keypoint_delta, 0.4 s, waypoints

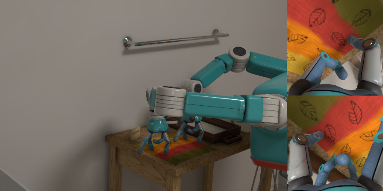R 223 655 1727, 6 99 -9, -65 11 75, 61, tips 0 -40 123, 98 0 107, 0 35 124, 17 0 79. L 79 655 1597, 8 99 -9, 65 -12 -75, 60, tips 0 40 123, -17 0 79, 0 -33 124, -97 0 107. Base. Camera 672, 1 27 96, 100 -3 0

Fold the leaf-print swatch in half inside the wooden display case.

R520504477488503516504497496t500500501i500500501m500496499r500500500 L519502477485504516503496496t500500500i500500500m500503500r499500499 B500500500
